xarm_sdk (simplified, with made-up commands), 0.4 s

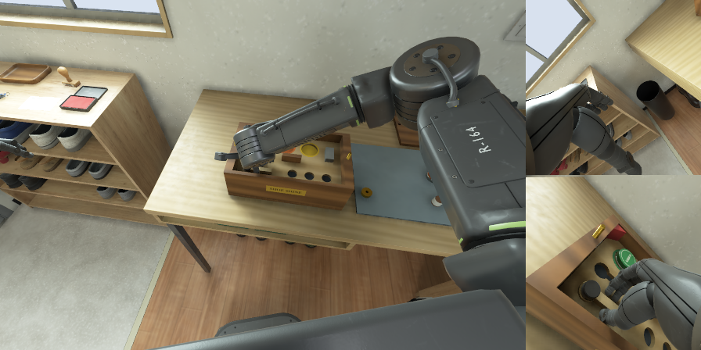R 522 -56 971, -5 0 -100, 95 -31 -5, 19, tips 12 24 105, 20 55 105, 5 55 105, -8 33 53, -19 33 48. L 500 480 1091, 0 0 -100, -97 26 0, 81, tips 13 10 103, 18 -89 104, 3 -90 105, -11 -90 102, -24 -88 86. Base. Head -9 54. Camera 126 -9 1495, 57 -9 -81, -15 -99 0
right.set_servo_cartesian([522.5, -56.3, 970.9, -177.1, 0.9, 71.9])
right.set_gripper_position(199)
right.move_thumb(12.0, 23.7, 104.6)
right.move_index(19.9, 55.3, 104.9)
right.move_middle(4.8, 55.1, 105.3)
right.move_ring(-8.5, 33.5, 53.2)
right.move_little(-18.6, 32.9, 48.1)
left.set_servo_cartesian([499.9, 480.0, 1090.6, -180.0, 0.0, -105.0])
left.set_gripper_position(850)
left.move_thumb(12.6, 10.4, 103.3)
left.move_index(17.7, -89.0, 104.3)
left.move_middle(3.4, -89.5, 105.3)
left.move_ring(-10.5, -90.1, 102.1)
left.move_little(-23.7, -87.9, 85.7)
base.move(0.0, 0.0, 0.0)
head.move(-8.6, 54.3)

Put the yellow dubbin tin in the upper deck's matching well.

right.set_servo_cartesian([512.6, -73.7, 1018.2, -177.1, 0.9, 73.9])
right.set_gripper_position(233)
right.move_thumb(13.0, 20.7, 104.6)
right.move_index(19.9, 57.4, 105.9)
right.move_middle(4.8, 58.1, 105.3)
right.move_ring(-8.4, 33.4, 54.4)
right.move_little(-17.4, 32.9, 49.3)
left.set_servo_cartesian([499.9, 480.0, 1090.5, -179.9, 0.0, -105.0])
base.move(0.1, 0.0, 0.0)
head.move(-8.5, 54.3)
